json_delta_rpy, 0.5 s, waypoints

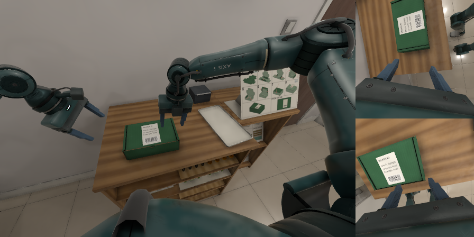R 458 -93 155, 8 11 -99, -5 -99 -12, 69. L 480 178 189, 18 -36 -92, -88 36 -32, 80. Base. Head -15 42. Camera 110 -22 498, 72 -19 -67, -26 -97 0

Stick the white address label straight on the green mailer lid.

{"right": {"position": {"x": -2.8, "y": -85.9, "z": 31.5}, "rotation": {"roll": 5.8, "pitch": -3.5, "yaw": -2.0}, "grip": 0.73}, "left": {"position": {"x": 0.1, "y": 0.0, "z": 0.0}}, "base": {"forward": 0.1, "left": 0.0, "turn_left": 0.0}}
